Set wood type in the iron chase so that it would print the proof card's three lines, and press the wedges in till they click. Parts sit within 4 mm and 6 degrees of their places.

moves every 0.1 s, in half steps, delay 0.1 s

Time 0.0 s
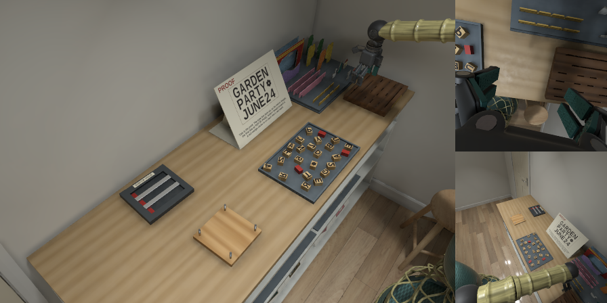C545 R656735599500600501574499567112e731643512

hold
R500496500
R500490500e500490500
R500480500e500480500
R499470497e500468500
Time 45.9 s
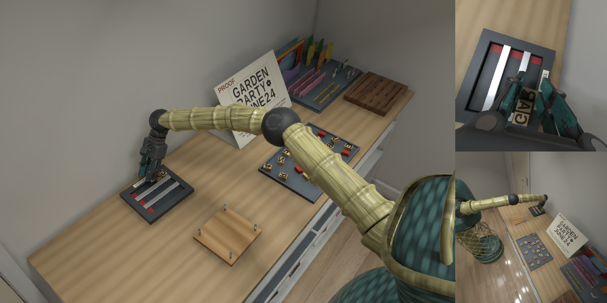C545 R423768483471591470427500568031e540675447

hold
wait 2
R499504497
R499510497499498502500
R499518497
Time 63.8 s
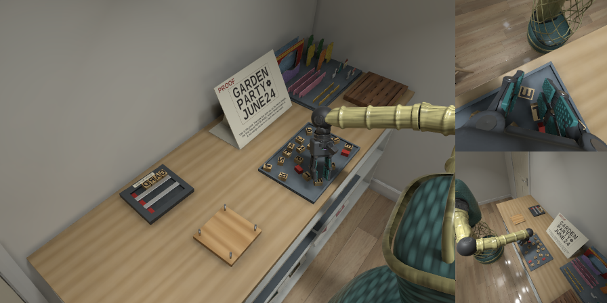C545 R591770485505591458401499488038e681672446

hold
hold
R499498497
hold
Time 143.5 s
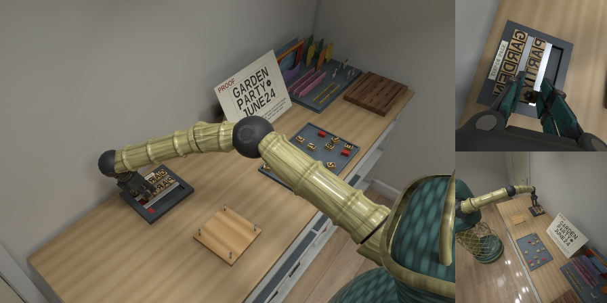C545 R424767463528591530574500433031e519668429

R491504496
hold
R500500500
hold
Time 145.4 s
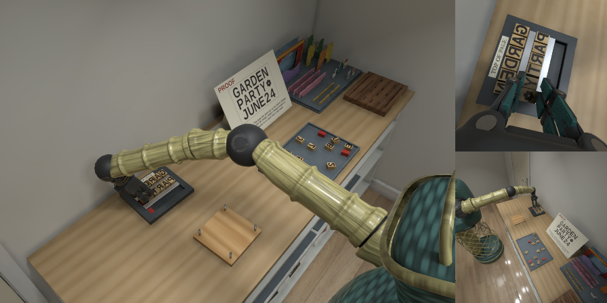C545 R422772463530591531573499432031e514673425

R501514498
R501510498500500500510
R500504500500500500507
hold
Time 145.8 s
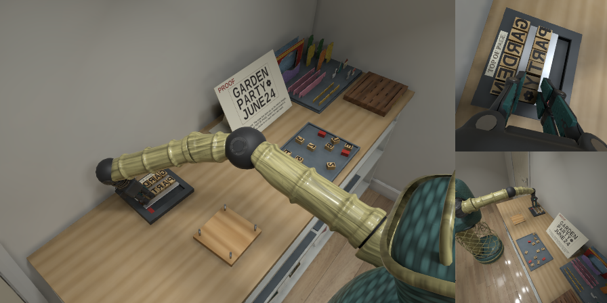C545 R422775462529591531573499432036e514675425

hold
hold
hold
R500492500
R502482501e509490506
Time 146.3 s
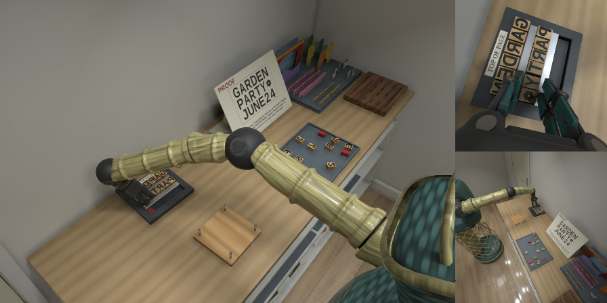C545 R422775463529591531573499432038e514675425

R513468505e517480518
R529462514
R556462531
R585470547
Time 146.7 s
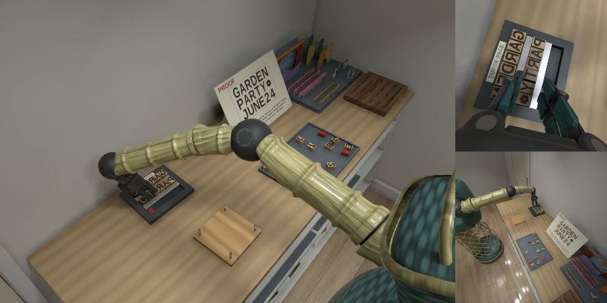C545 R426768465529590531573500432038e518670428

R606482558500502500500e590446565
R618492565e600458568
R624498567e602462563
R624498567e600464556
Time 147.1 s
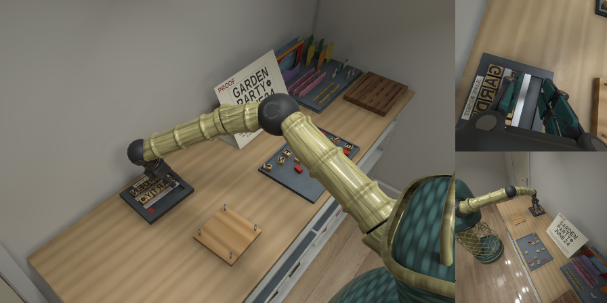C545 R447765476529590531573500431038e536659441

R624500567498502499500e598472550
R624498567e600474545
R626500568500502500500e602478541
R624500567e602484537
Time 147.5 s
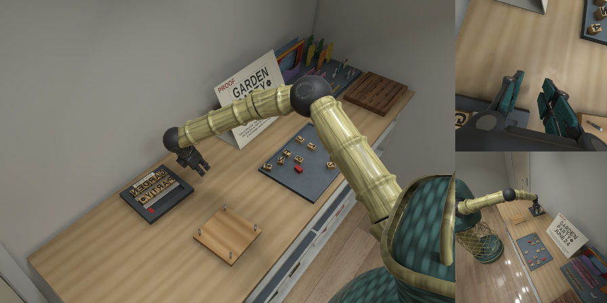C545 R477765492529591531572500431038e558651452

R624498567501502498500e602486530
R624498567e600488525
R624498567500502500500e601492523
R624500567e602496520
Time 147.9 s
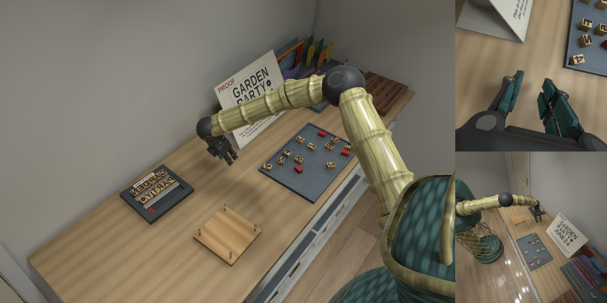C545 R504765507530590531572500430038e581648458

R625498565501502498500e602500515
R625500565e597504511
R622498567500502500500e597504507
R622498567e593508505
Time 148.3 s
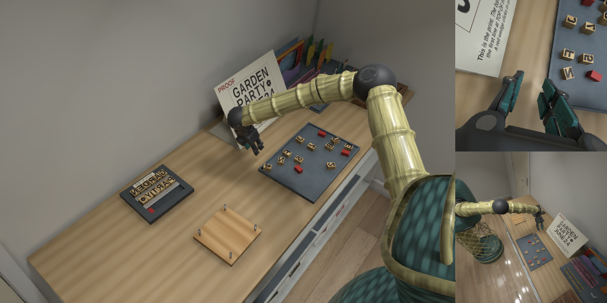C545 R528765520530590530571500429038e603648461

R624498567501502498500e590510502
R621500564501502498500e584514500
R613500561e579514495
R607502556e571518496
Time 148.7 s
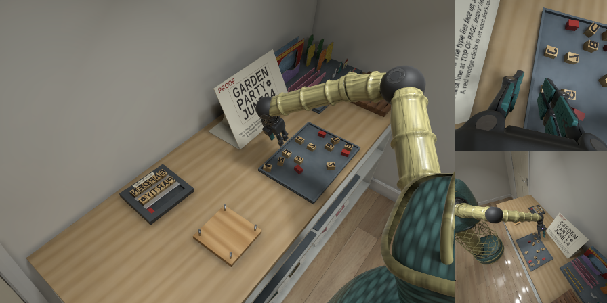C545 R555765534530591530570500428038e624650462

R595506549501502498500e558518495
R580510541e545516496
R564512534e534514496
R548512526e524516499
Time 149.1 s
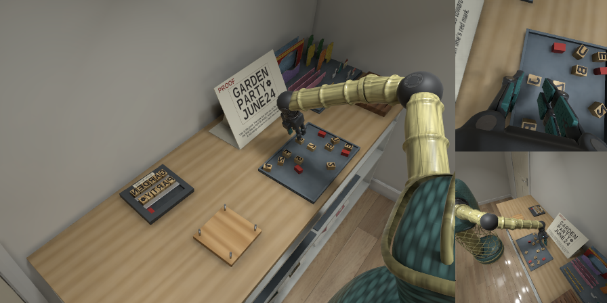C545 R578767546531591529569500428038e637654461

R534510516e515512500
R522506509
R509502504
R504500501
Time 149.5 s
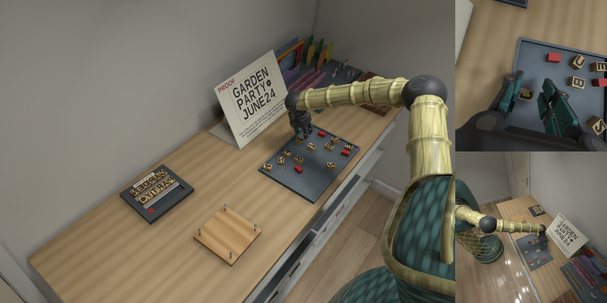C545 R584770550531590529569500428038e641656460

hold
hold
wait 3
R497498497
hold
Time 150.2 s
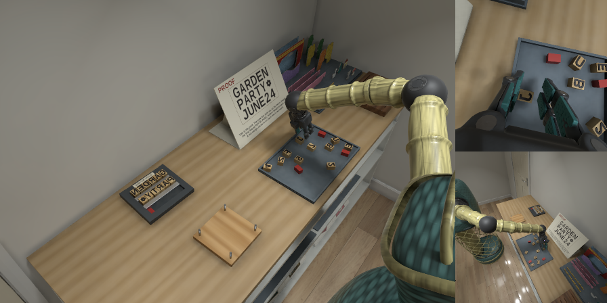C545 R585770550531590529569500428038e641657460

hold
hold
R493502497
R487508495499498502500
R491512496
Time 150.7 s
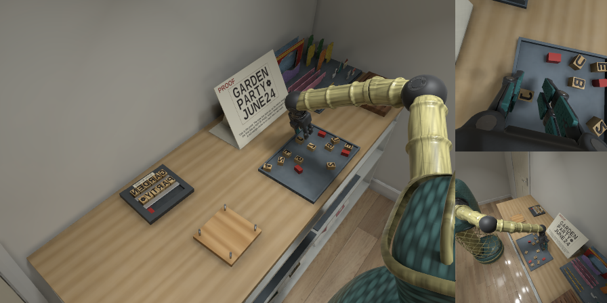C545 R584770550531590529569500428038e640657460

R497514497
R499516497
R499518497
R500514500
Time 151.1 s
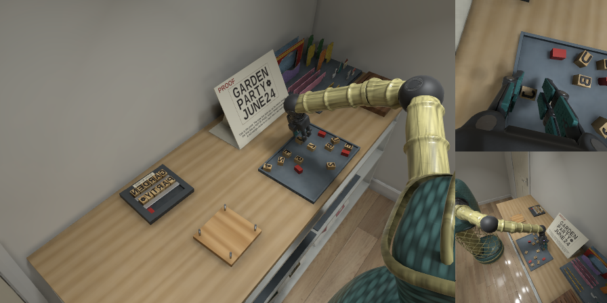C545 R583773549530591529570500428038e639658461

R500506500500498500485
R501502498
hold
hold
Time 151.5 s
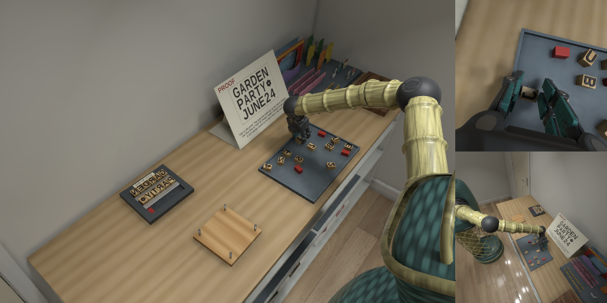C545 R583776549530591529571500429038e638658462

hold
hold
hold
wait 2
R498488499
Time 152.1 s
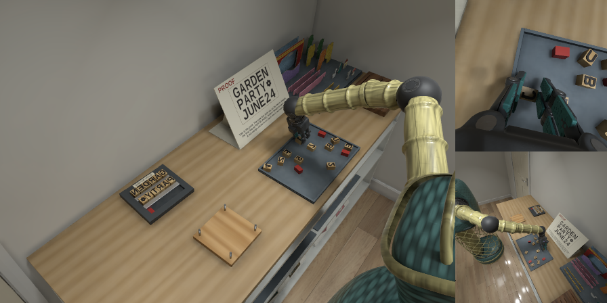C545 R583776549530591530571500429031e638659461

R498476499
R499458497e516488493
R496448494e518484492
R481450488e505478493
